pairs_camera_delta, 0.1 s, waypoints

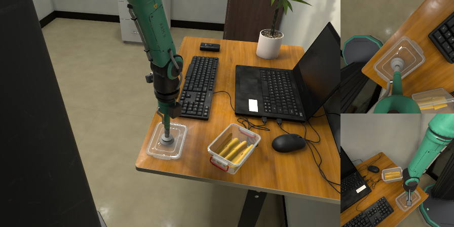R -10 87 888, -1 77 64, 79 -39 48, 0. Camera 636, 0 -77 -64

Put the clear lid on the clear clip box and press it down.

position x=+2 y=+0 z=+3 rotation rx=+0.1 ry=+0.0 rz=+0.0
